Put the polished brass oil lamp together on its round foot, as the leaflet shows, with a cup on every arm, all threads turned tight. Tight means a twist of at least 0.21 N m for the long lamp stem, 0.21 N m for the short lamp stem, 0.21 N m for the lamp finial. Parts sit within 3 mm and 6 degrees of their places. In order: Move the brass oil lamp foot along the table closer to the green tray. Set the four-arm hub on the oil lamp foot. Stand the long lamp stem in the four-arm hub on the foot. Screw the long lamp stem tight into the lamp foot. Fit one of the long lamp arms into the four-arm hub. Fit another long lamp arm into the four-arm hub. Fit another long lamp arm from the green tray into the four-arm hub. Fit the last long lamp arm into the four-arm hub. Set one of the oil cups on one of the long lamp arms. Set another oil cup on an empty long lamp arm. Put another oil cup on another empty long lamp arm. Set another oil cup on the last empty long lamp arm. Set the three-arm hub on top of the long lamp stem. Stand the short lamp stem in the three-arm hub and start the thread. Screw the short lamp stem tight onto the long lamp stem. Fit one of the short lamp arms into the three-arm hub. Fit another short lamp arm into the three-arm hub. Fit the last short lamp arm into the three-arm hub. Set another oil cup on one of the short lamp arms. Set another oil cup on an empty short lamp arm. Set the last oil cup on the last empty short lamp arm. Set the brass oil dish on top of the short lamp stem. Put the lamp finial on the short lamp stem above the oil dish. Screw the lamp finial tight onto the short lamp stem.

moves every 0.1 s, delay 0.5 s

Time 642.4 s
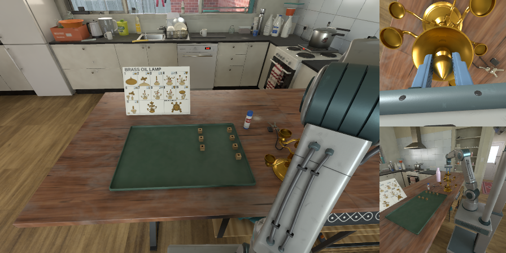C541 R613592362500600500441500581028e553530298

R500500500500560500500e492502508
R500500499500559501500
R500500499500559501500
R500500499500559501500
R500500499499560501500e492504511
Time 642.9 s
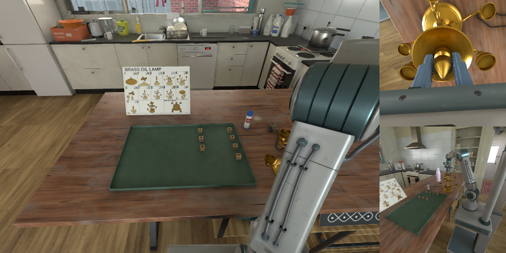C541 R613592362500600501532500595028e550530301

R499500499499560501500
R499500499499560501500
R499500499500559501500
R499500499500559502500e491507514
R499500499500560502500
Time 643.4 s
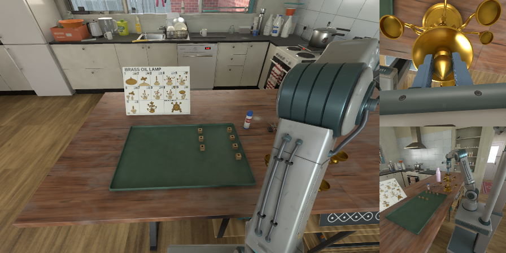C541 R613592362500600501597500523028e547531304

R499499499500560501500
R499499499500559501500
R499499500500559501500e490511516
R499499500500560501500
R499499500500560501500
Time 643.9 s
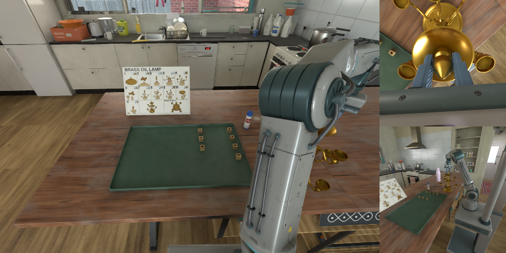C541 R613593362500600500561500421028e541534311

R499499500500559500500e490514519
R499499500500559500500
R499499500500559500500
R499499500500560501500e493517521
R499499500500560501500
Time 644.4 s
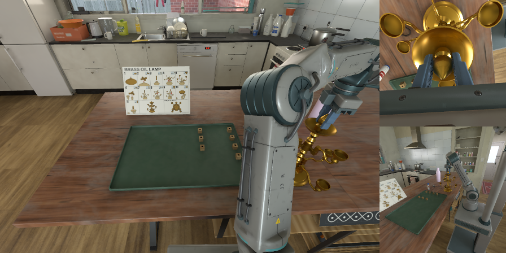C541 R613592362499600500474500404028e538538317

R499499500499559501500
R499499500499557501500e498520519
R499499500500541501500
R499499500500519500500
R499499500500504500500
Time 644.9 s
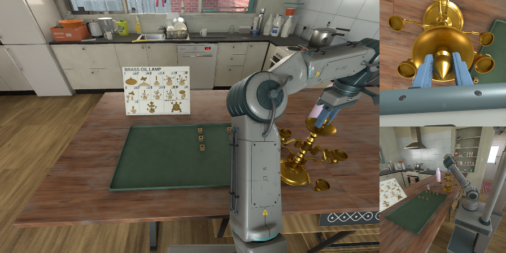C541 R613593362500600501404500473028e533546327

hold
hold
R499499500500500500511
hold
hold
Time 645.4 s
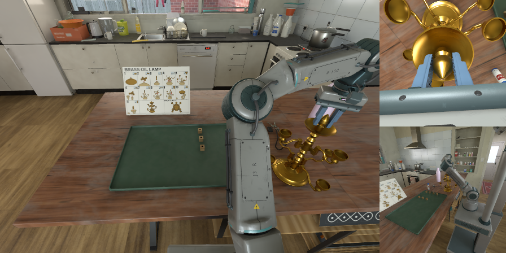C541 R613593362500600501408500539028e532553334

hold
R501500500500491500500
R500500500500470500500
R500500500500451500500
R500500499500442499500e504482482
R501500500500441499500
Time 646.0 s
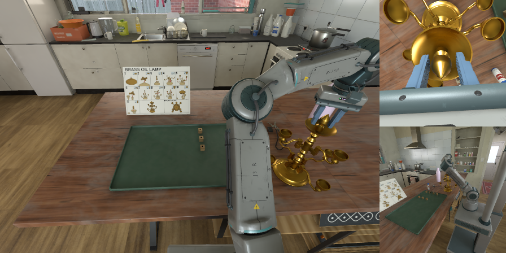C541 R613592362500600501408500539039e532553334

R500500500500440499500
R500499500500440500500e507484481
R500499499500441500500
R500500500500441500500
R500500500500441499500
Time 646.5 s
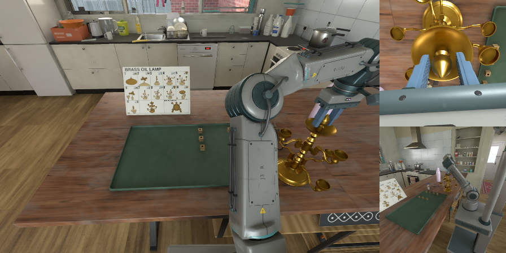C541 R613592362500600501403500474039e533547329

R500500500501440499500e509489483
R500500500500441500500
R500500500500441500500
R501499500500441499500
R500499499501440499500
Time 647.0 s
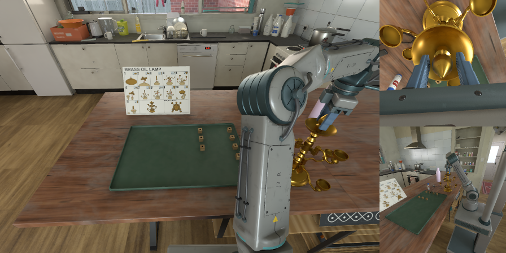C541 R613592362500600500482500402039e538538317

R500500500500440499500e508494489
R500500500500441500500
R500500500500441500500
R500500500500441499500
R500500499500440499500
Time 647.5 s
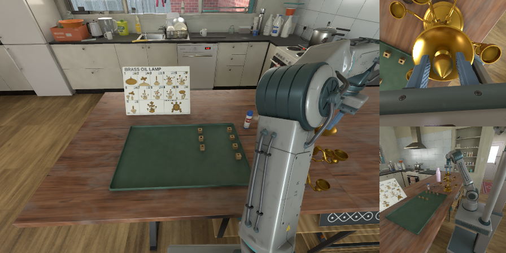C541 R613592362500600501568501427039e542534311

R500500500500440499500e506497493
R500500500500441500500
R500500500500441500500
R500500500501441500500
R500500500501440499500
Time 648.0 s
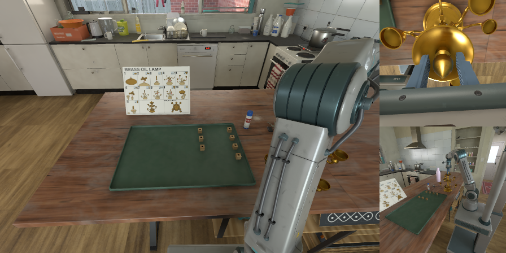C541 R613592362500600501598500520039e546531305

R500499500501440499500
R500499500500441499500
R500500500500441500500e503500498
R500501500500449500500
R500500501500470500500
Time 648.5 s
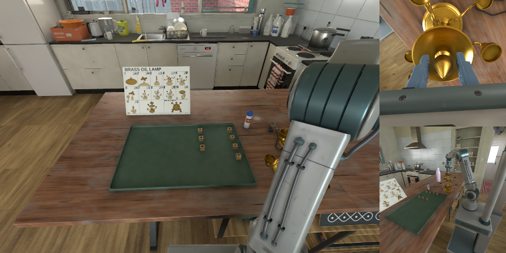C541 R613593362499600501523499597039e550530300

hold
R500500500500499500500
R499500500500500500484
hold
R500500500
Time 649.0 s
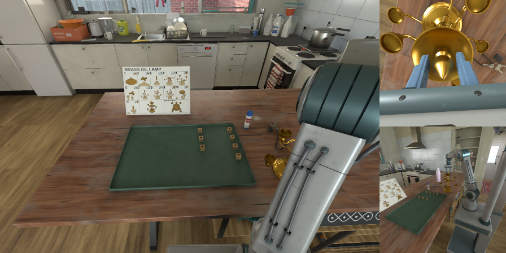C541 R613592362499600500442499582039e552530299

hold
R500500500500501500494
R500500500500518500500
R500500500500539500500
R500500500500553500500
R500500500500556500500
R500500500500556501500
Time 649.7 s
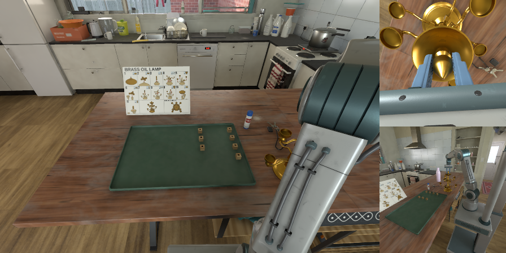C541 R613592362499600500440499580028e552530299

R500500500500556501500
R500500500500556501500e493502507
R500500499500557500500
R500499499499557501500
R500499499499557501500
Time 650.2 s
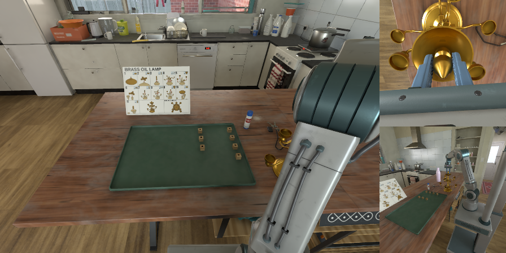C541 R613592362500600501498499600028e551530300

R500499499499556501500
R499499499499556501500e492504511
R499499499500556501500
R499499499500557501500
R499499499500557501500
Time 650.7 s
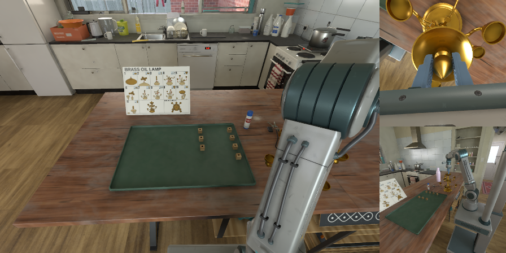C541 R613592362500600501587500549028e547531303

R499499499500557502500e492507514
R499499499500556502500
R499499499500556501500
R499499499500556501500
R499499500500557501500e491510516
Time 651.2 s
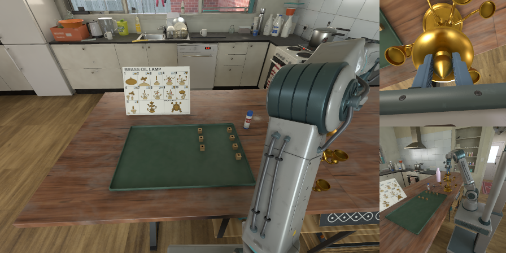C541 R613593362501600501594500465028e544532307

R499499500500557501500
R499499500500556501500
R499499500500556500500e490513518
R499499500500556500500
R499499500500556500500
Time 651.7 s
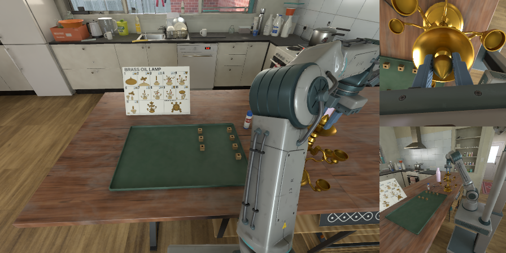C541 R613593362500600500514500401028e539537315

R499499500500555501500e494516519
R499499500500539501500
R499499500500518500500
hold
hold
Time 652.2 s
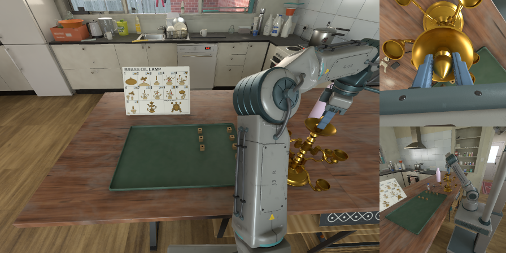C541 R613593362500600500432500426028e535542322

R499499500500500500490
hold
hold
R499499500500504500500
R499499500500511500500
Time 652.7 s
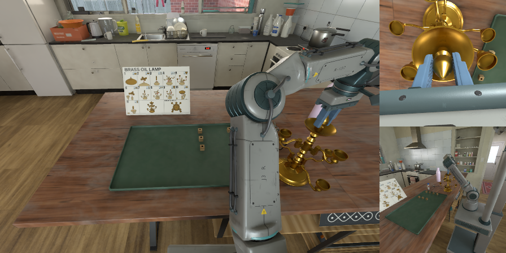C541 R613593362500600501404500472028e533546328

R499499500500515501500
R499499500500516501500
R499499500500511501500
hold
R499499500500502501500
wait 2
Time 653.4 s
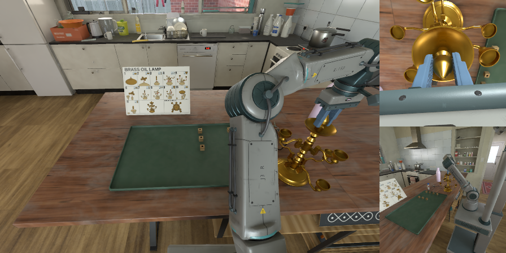C541 R613593362500600501401500484028e533547329

R499499500500500501519
hold
hold
R500500500
R500495500
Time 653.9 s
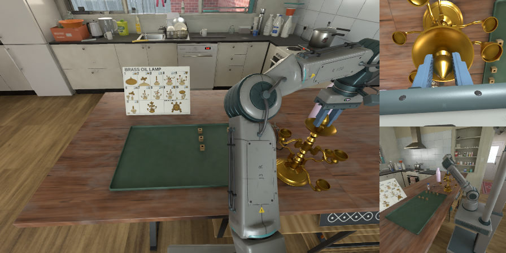C541 R613593362500600501400500494028e533548330

R500484500
R500470500
R500458500e511494494
R495453504500496500500e513491489
R483455512500487500500e510486483
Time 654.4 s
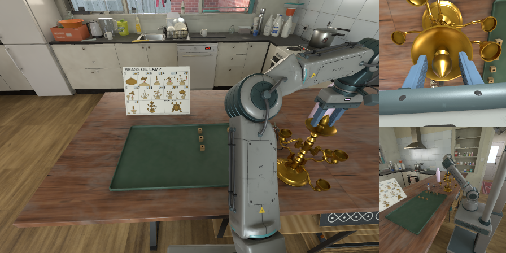C541 R613592362499600501400499494047e533548329

R472461520500479500540e504487483
R463469526500473500540e500488485
R459478530500470500538e498492490
R458484530500468500500e495496495
R458490530500469500500
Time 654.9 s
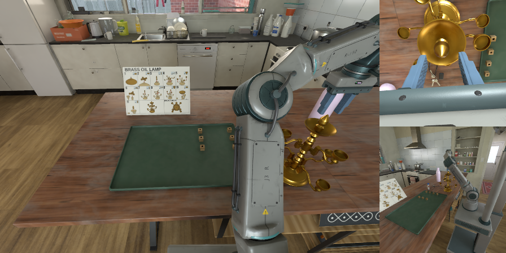C541 R612575363499600501400500490047e538543324

R459496530500470500500
R463502527500473500500
R472507520500479500500
R483510513500486501500
R493507506
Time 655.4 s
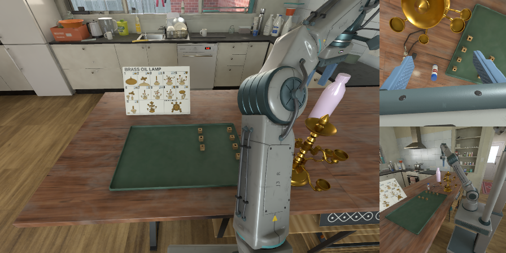C541 R593562377500600500417500445091e536540320

R498503501
hold
hold
hold
hold
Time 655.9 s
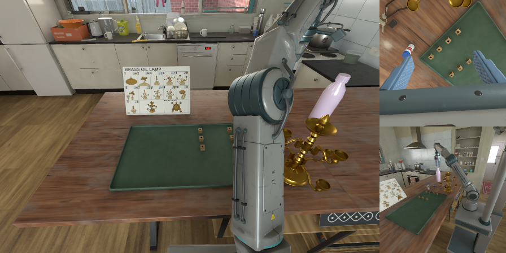C541 R579564387500600500443500418091e533541322

hold
hold
hold
hold
hold
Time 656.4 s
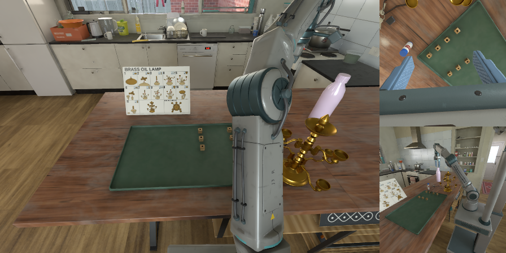C541 R578564387499600500442499418091e532541321

hold
hold
hold
hold
hold
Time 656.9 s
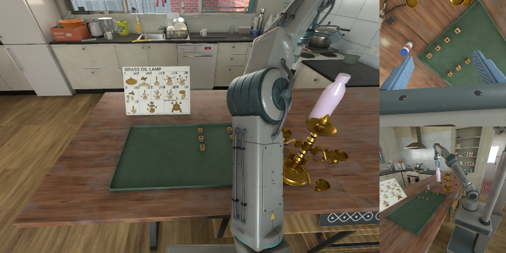C541 R578564387499600500442499418091e532541321

done
